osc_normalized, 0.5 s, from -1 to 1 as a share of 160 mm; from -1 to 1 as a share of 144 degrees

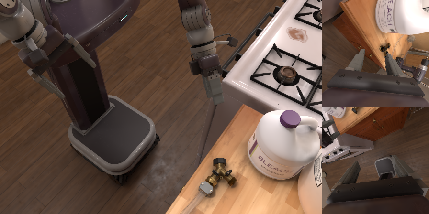R 299 -261 260, 37 23 -90, -15 -94 -30, 94. L 565 -14 131, 57 -30 -77, 54 -57 62, 60. Camera 725 -487 777, -33 45 -83, 80 60 0

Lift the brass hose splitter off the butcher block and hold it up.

[0.000, 0.000, 0.000, 0.000, 0.000, 0.000, -1.00, 0.239, -0.278, -0.178, 0.158, -0.187, -0.341, -0.28]
